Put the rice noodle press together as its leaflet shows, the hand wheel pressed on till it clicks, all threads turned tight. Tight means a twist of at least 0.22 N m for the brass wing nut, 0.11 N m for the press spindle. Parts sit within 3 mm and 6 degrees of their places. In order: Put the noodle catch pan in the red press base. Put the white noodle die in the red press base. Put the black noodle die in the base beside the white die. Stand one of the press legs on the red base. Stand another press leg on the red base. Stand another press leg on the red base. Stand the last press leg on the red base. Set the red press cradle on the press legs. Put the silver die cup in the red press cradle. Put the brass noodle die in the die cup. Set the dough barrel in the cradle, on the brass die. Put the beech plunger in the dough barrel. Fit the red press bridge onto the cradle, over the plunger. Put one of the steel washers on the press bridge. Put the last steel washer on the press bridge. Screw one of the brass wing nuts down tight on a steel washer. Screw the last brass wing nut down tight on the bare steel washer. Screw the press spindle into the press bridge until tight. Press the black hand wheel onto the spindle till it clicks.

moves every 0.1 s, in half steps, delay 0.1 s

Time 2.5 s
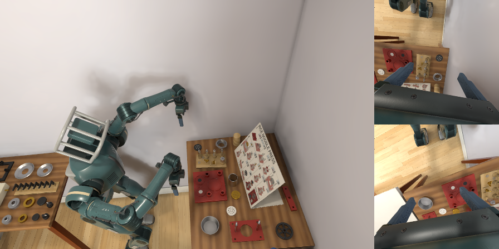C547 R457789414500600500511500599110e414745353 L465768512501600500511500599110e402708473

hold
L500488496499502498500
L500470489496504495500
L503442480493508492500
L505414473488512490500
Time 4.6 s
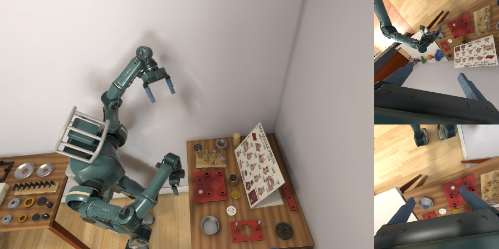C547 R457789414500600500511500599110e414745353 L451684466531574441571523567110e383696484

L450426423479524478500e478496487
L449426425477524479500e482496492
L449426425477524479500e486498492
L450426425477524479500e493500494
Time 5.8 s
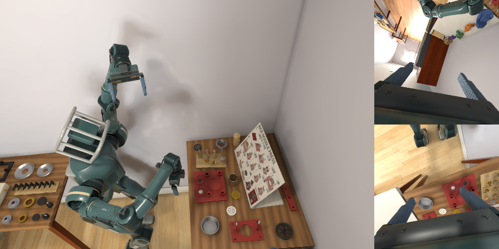C547 R457789414500600500511500599110e414745353 L427650432522539411595511528110e380696482

hold
B505500502
B516499508
B532498516
B546497523
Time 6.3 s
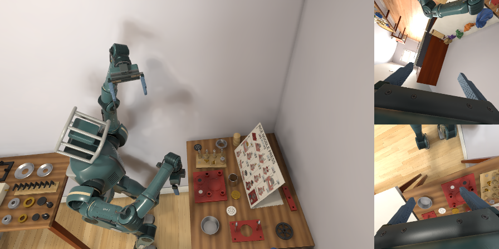C547 R459788414500600500510500599110e417745354 L428650432523539411595510529110e382696482

B555497527
B558497529
B555497528
B547497524
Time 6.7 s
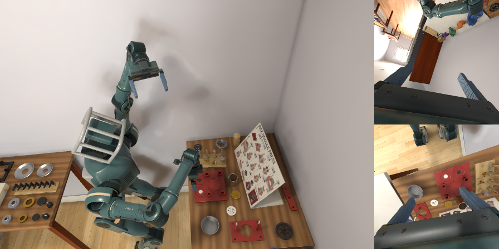C547 R483789420500600500503500600110e445745356 L451650435530539413593511536110e401696481

B534498517
B519499509
hold
hold
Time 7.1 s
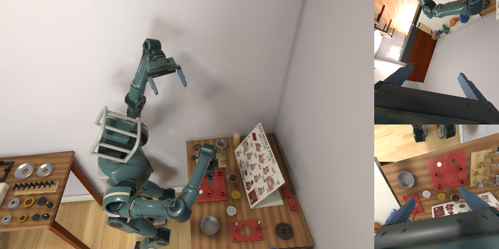C547 R500789425499600500497500600110e465745360 L468651439534539414591511541110e414696482

hold
hold
hold
hold
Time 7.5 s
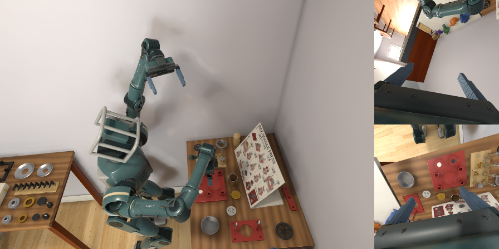C547 R499789425500600500497500600110e465745360 L466650439534539414591511541110e413696482

hold
R498512490
R497526475
R496546455
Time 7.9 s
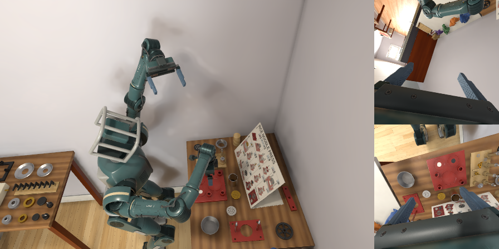C547 R499789425500600500497500600110e465745359 L466650439534539414591511541110e414696482

R494560438
R494570432
R491572431
R491572431
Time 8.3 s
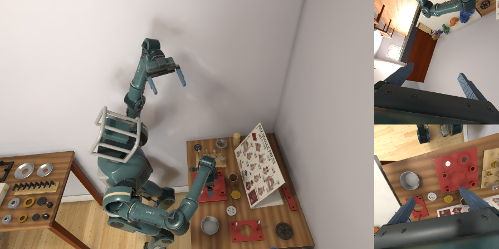C547 R498799415500600500497500600110e462752347 L466650439534539414591511541110e414696482

R493570430
R492570428
R491570431e464526445
R491572431
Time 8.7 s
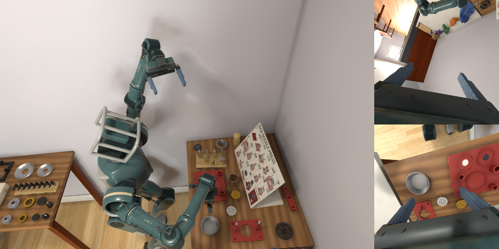C547 R496816398500600500497500600110e456760334 L466650439534539414591511541110e414696482

R492570433
R494566438
R496558448
R497544469499500498500
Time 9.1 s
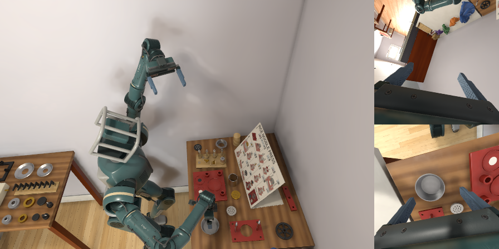C547 R494831384499600500497500600110e449766325 L466650439534539414591511541110e414696482

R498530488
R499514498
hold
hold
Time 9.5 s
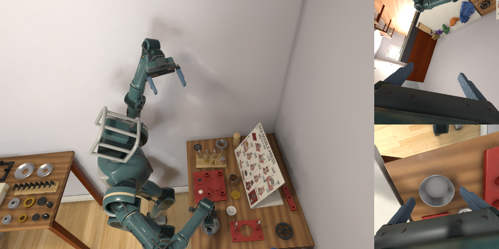C547 R494838380500600500497500600110e447769323 L466650439534539414591511541110e414696482

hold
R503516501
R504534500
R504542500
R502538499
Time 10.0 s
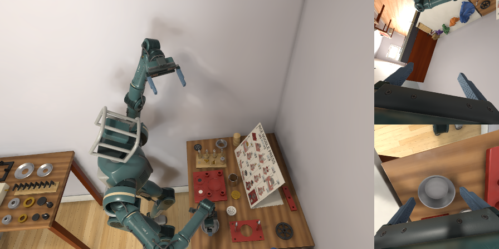C547 R494842380500600500497500600110e447770323 L466650439534539414591511541110e414696482

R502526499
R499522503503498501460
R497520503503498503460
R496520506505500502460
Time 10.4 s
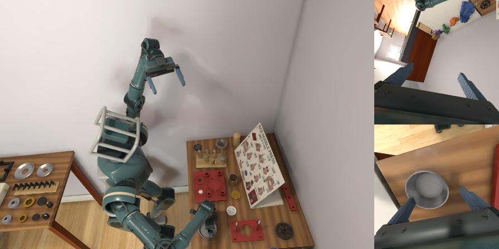C547 R495845379501600498497503600109e448771324 L466650439534539414591510541110e414696482

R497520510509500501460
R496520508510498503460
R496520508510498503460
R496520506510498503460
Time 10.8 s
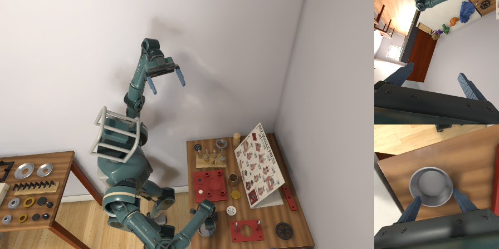C547 R495845379502600496498504600074e449771325 L466650439534539414591510541110e414696482

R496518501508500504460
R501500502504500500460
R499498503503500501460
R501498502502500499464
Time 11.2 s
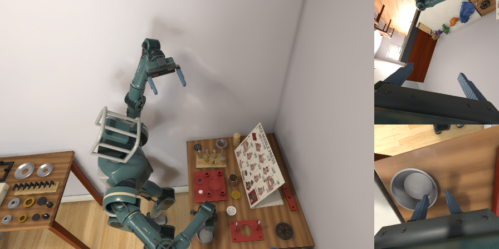C547 R495848380500600499497501600041e448773324 L466650439534539414591511541110e414696482

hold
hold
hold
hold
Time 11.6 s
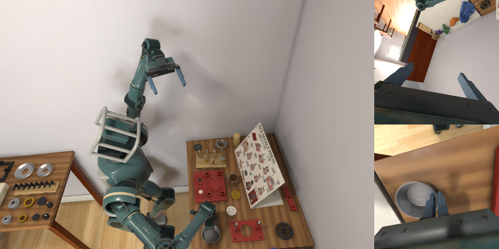C547 R495848380501600500497500600007e448773324 L466650439534539414591511541110e414696482

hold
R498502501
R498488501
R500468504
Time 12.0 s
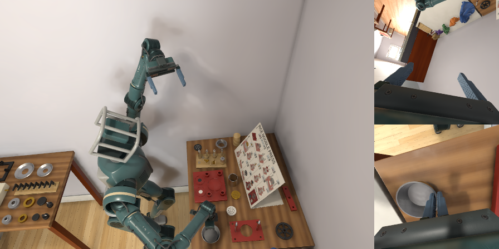C547 R495847380501600499497501600006e448772324 L466650439534539414591511541110e414696482

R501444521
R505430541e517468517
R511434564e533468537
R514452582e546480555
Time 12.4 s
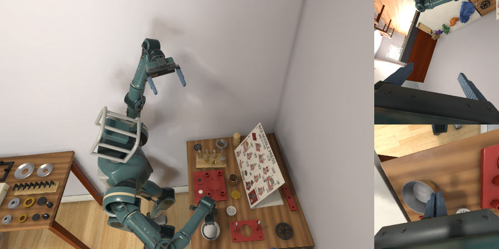C547 R495837384500600500497500600003e450768325 L466650439534539414591511541110e414696482

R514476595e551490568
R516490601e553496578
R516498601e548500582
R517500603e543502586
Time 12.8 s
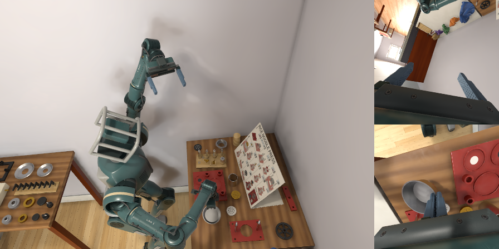C547 R498830403500600500497500600003e460765339 L466650439534539414591511541110e414696482

R517500603e537502589
R517500603e532504592
R516498601e525504595 Le499500498
R516502599e519506596
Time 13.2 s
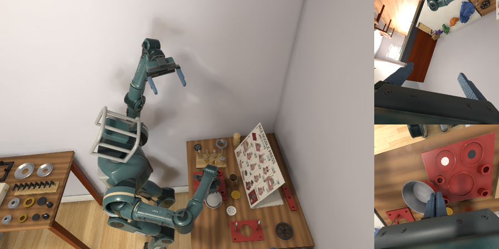C547 R502830424500600500497500600003e468766358 L466650439534539414591511541110e413695481

R514520582e511514581
R509538559
R505540530
R501534515
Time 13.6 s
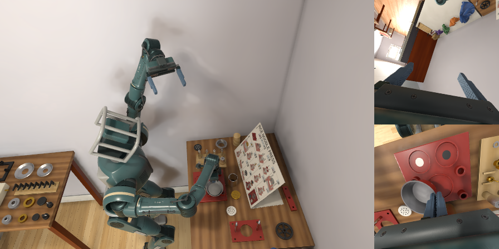C547 R505834441500600498497502600004e471768376 L466650439534539414591511541110e414696482

R501524504
hold
hold
hold
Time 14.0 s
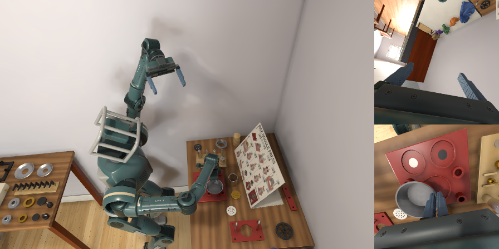C547 R505837444501600498498502600006e471770378 L466650439534539414591511541110e414696482

R501504497492498501500
R501496497479498501500
R501492502471500502500
R501490508472500500500
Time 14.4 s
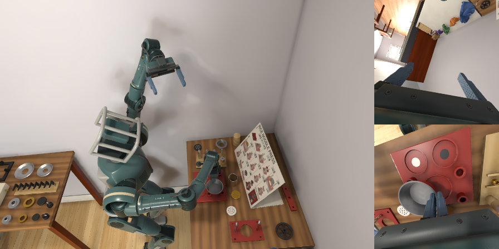C547 R505836444500600490497510599004e471769383 L466650439534539414591511541110e414696482

R498494524483500500500
R501494538
R500502545
R501508542
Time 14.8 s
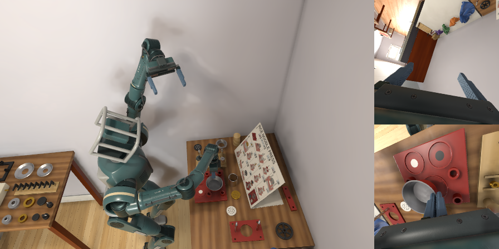C547 R505835450499597477497523597003e469768396 L466650439534539414591511541110e414696482

R502516527
R502520510
R500514500
hold
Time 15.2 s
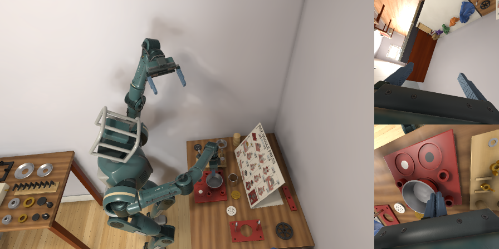C547 R505838454500597477497523597003e467771404 L466650439534539414591511541110e414696482

R500500500
hold
hold
R499504498493500498500
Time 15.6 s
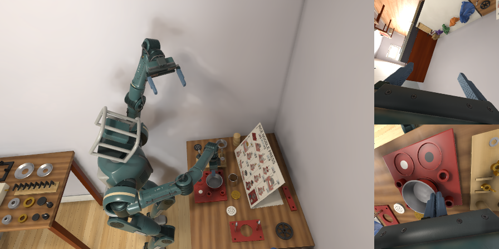C547 R505839454500597477497523597003e467771404 L466650439534539414591511541110e414696482

R500508496489500498500
R501512497
R502514499
R502514499
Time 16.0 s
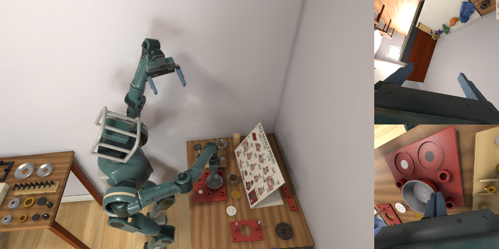C547 R506841454501596473498527596003e466772406 L466650439534539414591511541110e414696482

R500510500
hold
hold
hold
R500502500501500502521
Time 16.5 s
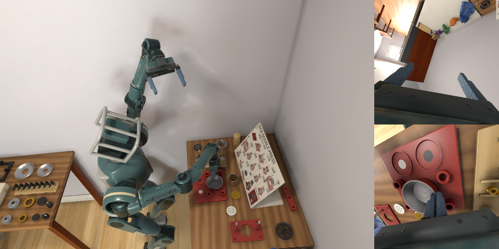C547 R506842454501596472498528596003e466774407 L466650439534539414591511541110e414696482

hold
hold
hold
hold
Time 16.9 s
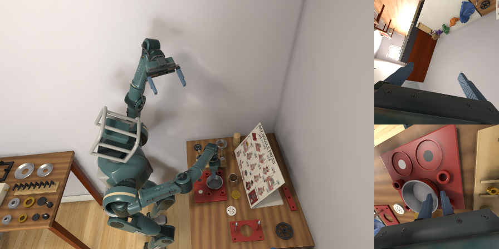C547 R506843454500596472497528596024e466774407 L466650439534539414591511541110e414696482

hold
R500488500
R500470500
R503452490502500499500
R509442473506500500500
